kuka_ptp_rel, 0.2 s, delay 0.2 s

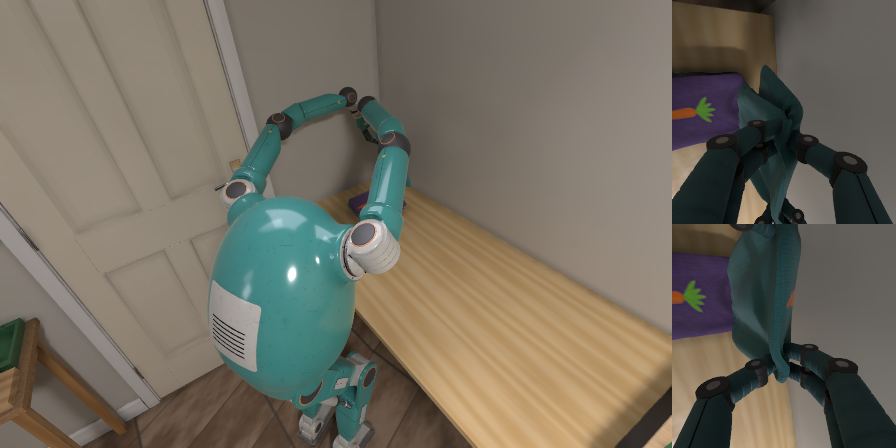R joints 135 16 -92 40 85 -85 79, 692 30 1051, 49 -23 -84, 75 -39 54, 2, tips 0 -13 144, 12 6 146, -12 6 146. L joints 130 49 -100 50 -57 61 -6, 752 144 1050, 42 -32 -85, 75 -40 53, 0, tips 0 9 144, 12 -7 146, -12 -6 147. Torso joints 405. Base. Camera -441 -586 1654, 61 53 -59, 59 -80 -12

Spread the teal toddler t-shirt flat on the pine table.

R: PTP_REL {A1 0.05, A2 0.20, A3 0.00, A4 0.39, A5 -0.01, A6 -0.03, A7 0.20}
R: GRIP(0.0)
L: PTP_REL {A1 0.09, A2 0.10, A3 -0.04, A4 0.25, A5 -0.06, A6 -0.06, A7 0.15}
SET_base({forward -23.0, left -25.7, turn_left -0.09})
